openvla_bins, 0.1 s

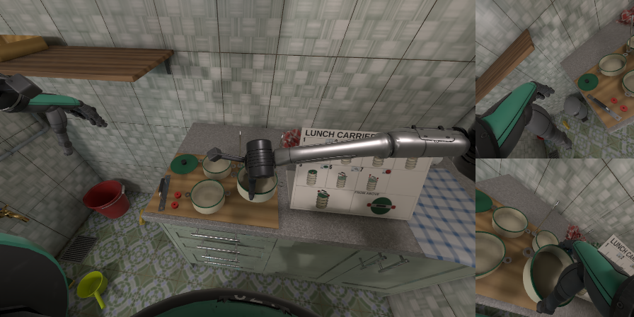R 55 65 539, 1 71 71, 23 -69 68, 96, tips 16 -18 119, 22 115 119, 3 114 122, -13 113 117, -28 105 102. L -397 -60 452, 0 71 71, -14 70 -70, 96, tips 15 12 123, 21 -106 124, 4 -106 125, -13 -107 122, -28 -104 102. Base. Head 8 45. Camera 1506, 0 -71 -71

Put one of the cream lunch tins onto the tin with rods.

128 117 119 128 125 124 255 128 128 128 128 128 128 128 128 128 128 128 128 128 128 128 128 128 128 128 128 128 255 128 128 128 128 128 128 128 128 128 128 128 128 128 128 128 128 128 128 128 128
